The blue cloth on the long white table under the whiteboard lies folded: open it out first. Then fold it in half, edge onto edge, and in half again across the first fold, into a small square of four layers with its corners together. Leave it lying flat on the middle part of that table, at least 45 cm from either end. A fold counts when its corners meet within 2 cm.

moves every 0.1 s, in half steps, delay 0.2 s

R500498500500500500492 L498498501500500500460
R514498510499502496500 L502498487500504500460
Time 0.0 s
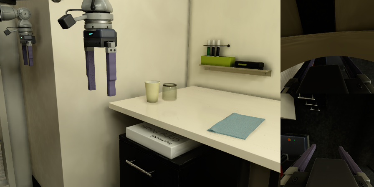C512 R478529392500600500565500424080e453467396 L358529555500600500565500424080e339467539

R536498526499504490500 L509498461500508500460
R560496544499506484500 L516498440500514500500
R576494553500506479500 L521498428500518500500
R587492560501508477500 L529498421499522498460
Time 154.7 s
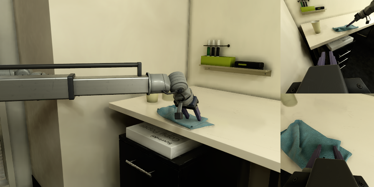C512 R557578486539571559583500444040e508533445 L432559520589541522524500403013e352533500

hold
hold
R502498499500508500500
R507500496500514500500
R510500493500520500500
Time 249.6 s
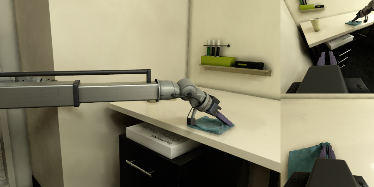C512 R587577467574561530537500407011e516539445 L431564520589541521524500403014e352539501

hold
R499496503499500498500
hold
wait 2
R498494501 L498494501
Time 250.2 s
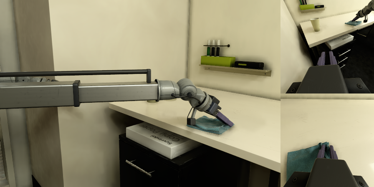C512 R587577467574560529537500407016e516539445 L431564520589541521524500403014e352539501

R498482501e500486500 L498484501e500486500
R498472501e500476500 L498472501e500476500
R498470501e500474500 L498472501e500474500
Re500486500 L498484501e500486500
Le500496500
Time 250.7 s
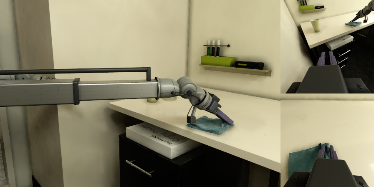C512 R587574467574560529537500407016e516536445 L431562520589540522524500403014e352536501

hold
hold
hold
R488486502503498495500
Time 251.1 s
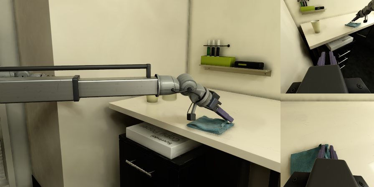C512 R587573467574560529537500407016e516535445 L431560520589540522524500403014e351535501

R475474506505496490500
R461470509505490488500
R453474511503482491500
R452482509504476492500
R453488511503472495500
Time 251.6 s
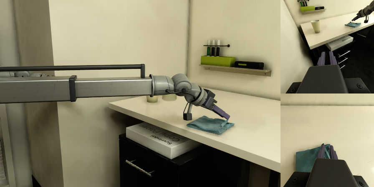C512 R581569468576554535542500409016e508534442 L431560520589541522524500403014e352534501

R461492509501474497500
R470494505501478497500
R478496503500482500500
R482498504500484500500
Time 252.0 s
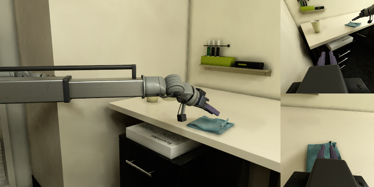C512 R573567470571552548556500417016e504534437 L431560520589541521524500403014e352534501

R489496504
hold
hold
hold
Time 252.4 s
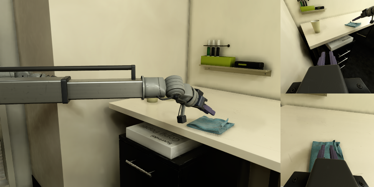C512 R570567471565551556565500424016e504534434 L431560520589541522524500403014e352534501

hold
R497510499496500506524
R497524497491500511500
R497534497486500515500
R497536497486500515500
R497530499488500514500
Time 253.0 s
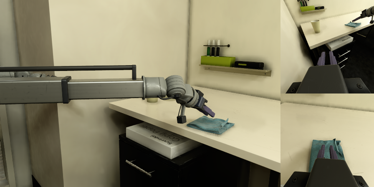C512 R570570470563556554565500424016e505534434 L431560520589541522524500403014e352534501

R498520501491500511500
R499512503494500506500
R498508501496500506500
R498504501
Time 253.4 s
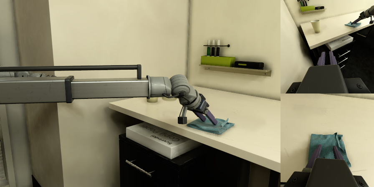C512 R569577470557567548565500424040e509534437 L431560520589541522524500403014e352534501

hold
hold
hold
R492498507 L518500496500502500518
R483498514 L541502489501504502500
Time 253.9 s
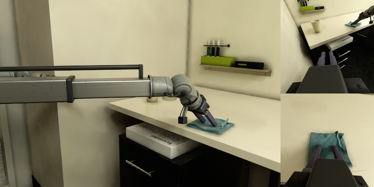C512 R569578470555569547565500424040e510534438 L431560520589541522524500403014e352534501

R474500523 L560502483501504502500
R467498529 L571504479499506503500
R462498533 L577504479499506503500
R459498536 L583504477499506503500
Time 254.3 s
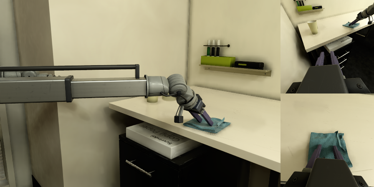C512 R566578473555568547565500424040e507534440 L441561517589541519521500402025e359534500

R459498536 L585504477499506503500
R461498536 L584504475499506503500
R460498538 L584504475499506504500
R458498539 L582504475501506504500
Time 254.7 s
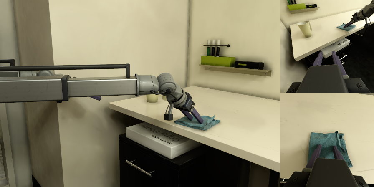C512 R557578481556568547565500424040e497535448 L461562511589544515516500401032e381535498

R456498539 L583504477499506503500
R456498539 L583502477499506503500
R469498527 L581502478499504503500
R483496514499498498500 L573502479501504502500
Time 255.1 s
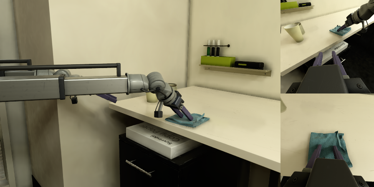C512 R548578489556568547565500424040e489535454 L479564506588546511512500401032e399535496

R494488506503498497500 L565502481501504502500
R497482503506500494500 L560502483499504503500
R500474500509500489500 L549502484499502503500
R498468501511500488500 L542500486501502502500
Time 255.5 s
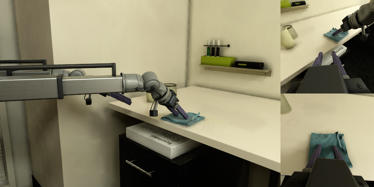C512 R546576491557566549565500424040e486535455 L494565501587548508510500400032e415535494

R498466501511500488500 L532498490
R498468501509500489500 L527498493500502500500
R498478501506500492500 L514498498
hold
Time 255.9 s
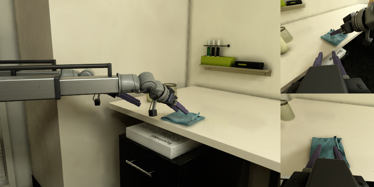C512 R546571491562558553565500424040e483535453 L502565499587549508509500400032e421535493

hold
hold
R517496494500504500497 L510498497500500500500
R539494490502508499496 L525500492
R553492489501510497500 L540504487499502503500
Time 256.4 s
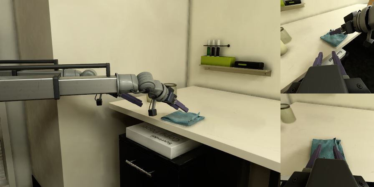C512 R547569491564555554564500424040e483534452 L504565499587549507508500400032e424534492

R558492490501514497500 L549506484499504504500
R554496491500514500497 L555506482499504504500
R545498496498514501500 L557506482499502504500
R535502499499512503497 L557508482500502506500
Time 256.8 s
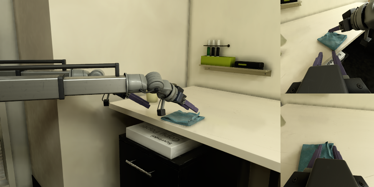C512 R558569489568554549558500419033e489534452 L512567496586551505506500400032e432534491

R525504500497510503500 L555510482500502506500
R515506499497506503497 L554512485499502509500
R505508503497504505500 L548514487499500511500
R499512503496502508497 L538520488500500513500
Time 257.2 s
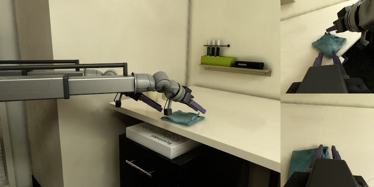C512 R566571488571557542552500414027e497534456 L526570491583556504505500400032e449534488

R496514501494500508500 L529522491499500515500
R498512501494500508497 L515520495498500513500
R498508501496500506500 L504516499500500513500
R498504501497500505497 L497512499499500511500
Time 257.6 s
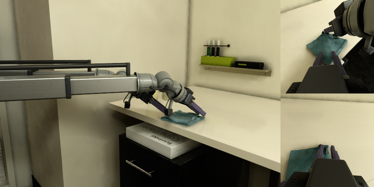C512 R566574488568562540551500414021e498534457 L533574489577563504505500400032e458534487

R496502501 L497510499501500508500
R498500501499500503497 L498504501499500504500
hold
L498498501
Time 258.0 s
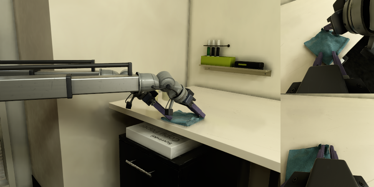C512 R566575488566565539551500414015e500534458 L533578489573568504505500400032e462534486

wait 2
R497500499498500501500
R497502499499500503497
R498500501499500503497
R498498501500500500497
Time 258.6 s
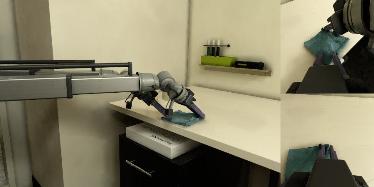C512 R566576488565566538551500414015e500534458 L533578489573568504505500400032e463534486

hold
hold
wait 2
R498498501500500500497
hold
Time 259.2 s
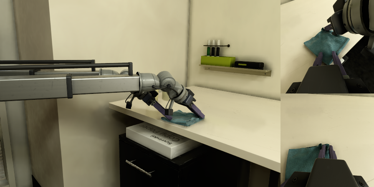C512 R565576488565566538551500414012e500534459 L533578489573568504505500400032e463534486

R498496501500500500497
hold
hold
hold
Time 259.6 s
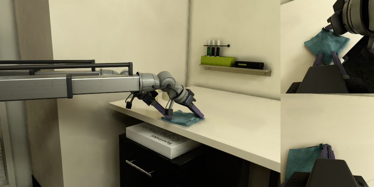C512 R565576488565566538551500414002e500534459 L533578489573568504505500400032e463534486

hold
R498496501500500500496
hold
hold
R500492500501500497508
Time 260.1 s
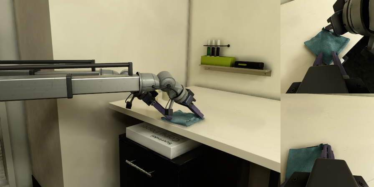C512 R565576488565566538551500414001e500534459 L533578489573568504505500400032e463534486

R501486502503500495500
R503484503504500492500
R504484507502500493500
R507488508503500495508
R507490508
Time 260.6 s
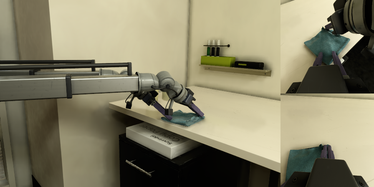C512 R566574488567563539551500414002e500534458 L533578489573568504505500400032e463534486

R506494506
R504494505
R503496503
R501496502
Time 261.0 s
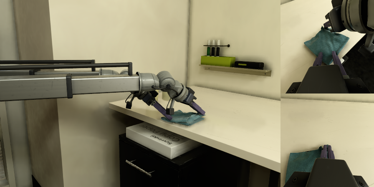C512 R568573490568561540551500414002e501534459 L533578489573568504505500400032e463534486

hold
hold
hold
R495500497
R492504494499500503500
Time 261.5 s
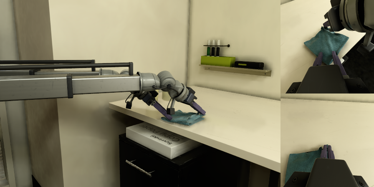C512 R568573490568561540551500414002e501534459 L533578489573568504505500400032e463534486

R492506494497500505500
R494508496496500506500
R495508497496500506500
R495506497497500505500
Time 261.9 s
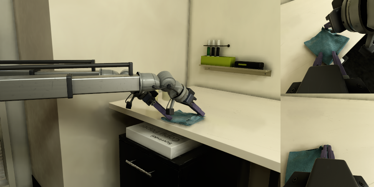C512 R567575489566564539551500414002e501534459 L533578489573568504505500400032e463534486

R496502499
R498500501498500501500
hold
hold
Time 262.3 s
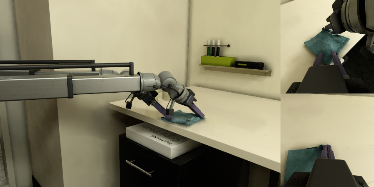C512 R566576488564566538551500414002e501534459 L533578489573568504505500400032e463534486

R498496501500500500511
hold
hold
hold
hold
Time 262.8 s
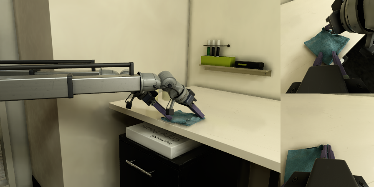C512 R566576489564566538551500414009e501534459 L533578489573568504505500400032e463534486

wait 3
R499492503501500497500
R501488502503500495500
R501486502503500495500
R501488502503500495500
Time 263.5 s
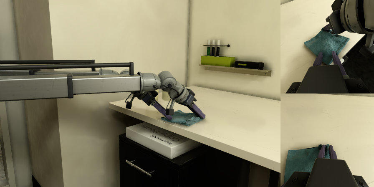C512 R566576489565566538551500414013e501534459 L533578489573568504505500400032e463534486

R501492502
hold
hold
R498496501
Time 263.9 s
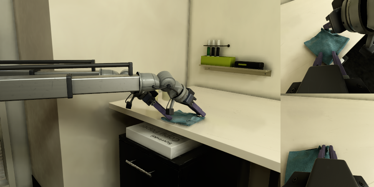C512 R567574489567563539551499414013e501534459 L533578489573568504505500400032e463534486

hold
R497498499
R497500497501500502500
R495500497499500503500
R495500497
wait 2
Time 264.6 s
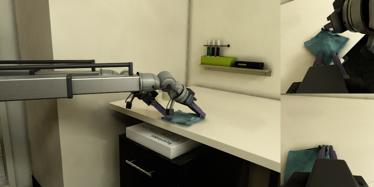C512 R566575488566564539551500414013e501534458 L533578489573568504505500400032e463534486

R500498500
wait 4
R500498500500500500500
hold
hold
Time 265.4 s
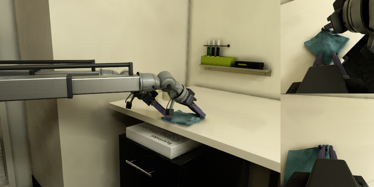C512 R566575488566565539551500414013e501534458 L533578489573568504505500400032e463534486

hold
R498496501500500500497
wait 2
R500498500500500500496
hold
R498496501500500500497
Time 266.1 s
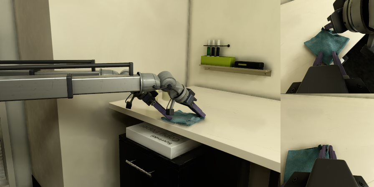C512 R567575488566565539551500414010e501534458 L533578489573568504505500400032e463534486

R498496501
hold
R498496501500500500497
hold
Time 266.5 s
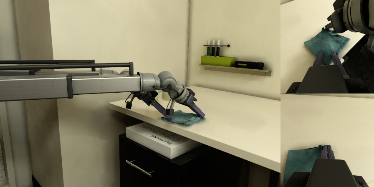C512 R567575488565565539551500414002e501534458 L533578489573568504505500400032e463534486

hold
hold
R500492500501500497500
R500486500503500495508
R500484500502500493500
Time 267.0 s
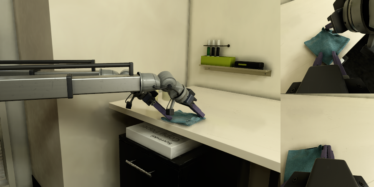C512 R567575488566565539551500414001e501534458 L533578489573568504505500400032e463534486

R499486503503500495500
R499490503503500497508
hold
hold
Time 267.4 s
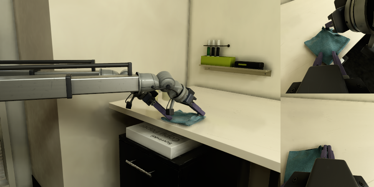C512 R567573488568561540551500414002e500534458 L533578489573568504505500400032e463534486

hold
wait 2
R503494503499500498500
R506492506501500497500
R509490508501500497500
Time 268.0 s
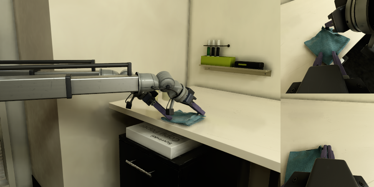C512 R567573488568561540551500414002e500534457 L533578489573568504505500400032e463534486

R508490506501500496500
R508490506
R506492506501500497500
R503492503
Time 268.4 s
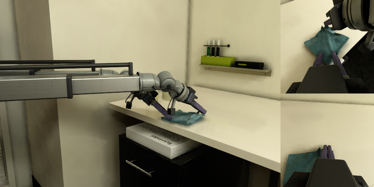C512 R569572489570559541551499414002e501534458 L533578489573568504505500400032e463534486

R501494502
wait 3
R499500503499500503500
R499504503
R499508504497500505500
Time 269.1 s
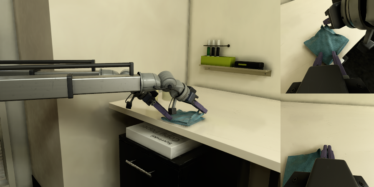C512 R570571490570558541551500414002e501534459 L533578489573568504505500400032e463534486

R499510504496500506500
R499510504496500506500
R499508503496500506500
R498508501497500505500
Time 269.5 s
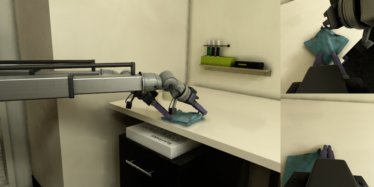C512 R570574491568562540551500414002e503534460 L533578489573568504505500400032e463534486

R498506501497500505500
hold
hold
hold
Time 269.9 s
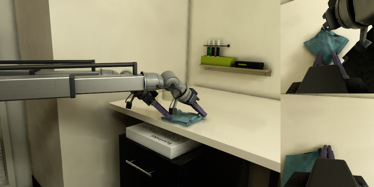C512 R570576491565566539551500414002e504534461 L533578489573568504505500400032e463534486

R499496503500500500511
hold
hold
hold
hold
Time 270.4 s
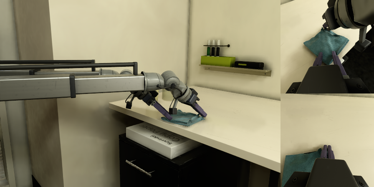C512 R570576491565566538551500414007e505534461 L533578489573568504505500400032e463534486

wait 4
R499488498503500495500
R501476496507500489500
R501470491508500487500
R500472487506500487500
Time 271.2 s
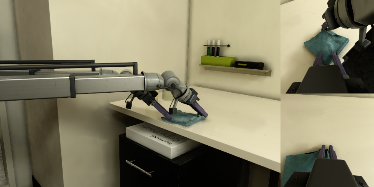C512 R570575491565565539551500414013e504534461 L533578489573568504505500400032e463534486

R497476484505500490500
R495482485504500492500
R497488490
hold
